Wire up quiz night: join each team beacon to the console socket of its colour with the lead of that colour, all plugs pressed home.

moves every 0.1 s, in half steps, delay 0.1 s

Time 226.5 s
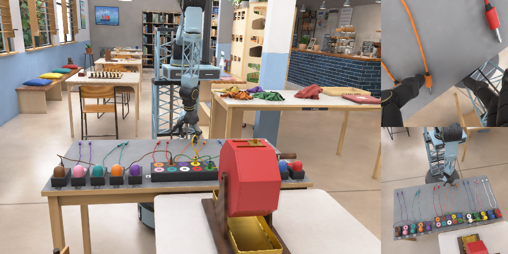C518 R510652657505598518423492564075t500449676i530616664m500548678r470625657e507468642

hold
Rt500501500
R504500498498502499500t500504497i500508493m500497497
R511502494497502497500t500507492m500493492
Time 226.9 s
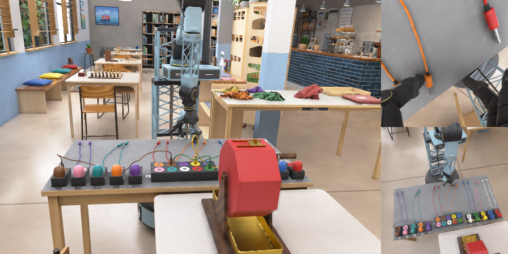C518 R510652657505598518423492564073t500451675i530617664m500547677r470625657e507468642

R513506490495500493500t500510487m500490487
R518514492494498492500t500510485m500490486
R514520493495500493500t500510489m500491490
R512520492i500504496m500491495
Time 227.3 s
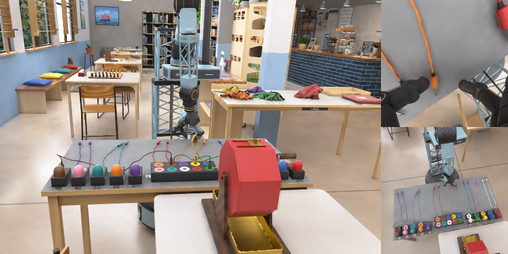C518 R513654655509598515423497564047t500464660i530621661m500533662r470625657e498471640

R511516494t500504497m500490498
R511512494t500503499m500494499
R507508495t500503501m500495500
R504504495t500505502m500495500
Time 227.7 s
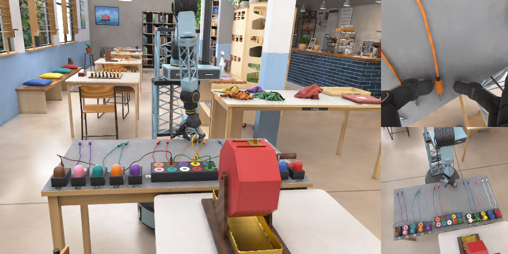C518 R515657654509598515423498564033t500469657i530620661m500525660r470625657e498474638

R504502495t500506501m500496500
R505500497
R505500497t500504500
Rt500503500
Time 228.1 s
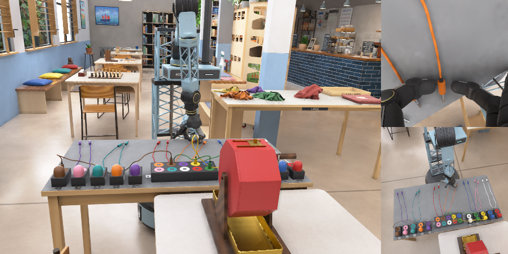C518 R516657653510598515423498564024t500474658i530620661m500521660r470625657e499474638

Rt500502498i500503497m500493497r500498502
Rt500500499i500505496m500500501r500500499
Rt500501499m500498499r500499500
R500502500t500501501m500500501r500501499
